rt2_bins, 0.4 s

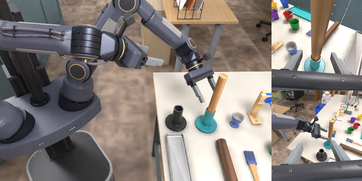R 386 311 418, 6 86 -50, 100 -7 0, 69. L 472 560 163, 82 -8 -57, -10 -99 -1, 70. Camera 814 -56 825, -58 42 -70, 58 81 0

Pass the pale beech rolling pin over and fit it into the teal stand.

0 128 128 128 128 128 128 94 83 132 142 128 128 128 94
